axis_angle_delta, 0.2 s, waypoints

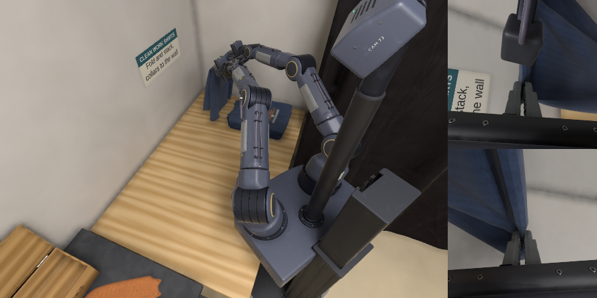R 867 -280 352, 92 -2 -39, 38 22 90, 6. L 781 -128 352, 92 -7 -38, -38 -22 -90, 4. Base. Camera -203 453 980, 58 -35 -74, -56 -83 -5

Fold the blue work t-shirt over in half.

right position: -1.9 -1.1 -0.3; rotation: -0.47 0.88 0.00 2.9; gripper: 0.1
left position: -2.0 -1.1 -0.2; rotation: -0.47 0.88 0.00 2.9; gripper: 0.0
base: 0.1 -0.1 0.0
